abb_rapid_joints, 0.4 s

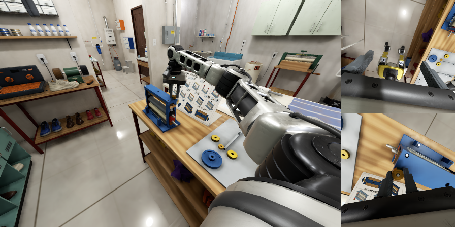R joints 90 51 -73 55 81 -104 -122, 534 -441 224, 0 1 -100, 82 58 1, 25. L joints 151 -5 -127 43 -22 113 -139, 403 15 531, 0 0 -100, 0 -100 0, 110. Torso joints 465. Base. Head -40 34. Camera 107 -57 496, 63 -53 -56, -64 -77 0
T_ROB_R: MoveAbsJ [90.2,50.6,-72.8,55.3,80.8,-104.2,-121.7], vmax, fine, tool0;
T_ROB_R: g_MoveTo 25.1;
T_ROB_L: MoveAbsJ [150.7,-5.0,-126.8,43.1,-22.1,113.0,-138.6], vmax, fine, tool0;
T_ROB_L: g_MoveTo 110.0;
Set_torso [464.7];
Set_base [0.0,0.0,0.0];
Set_head [-40.0,34.4];

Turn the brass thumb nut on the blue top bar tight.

T_ROB_R: MoveAbsJ [88.1,50.4,-68.8,56.1,77.9,-105.2,-69.3], vmax, fine, tool0;
T_ROB_R: g_MoveTo 16.3;
T_ROB_L: MoveAbsJ [150.5,-5.0,-126.9,42.8,-22.2,113.1,-138.7], vmax, fine, tool0;
Set_base [0.1,0.0,0.0];
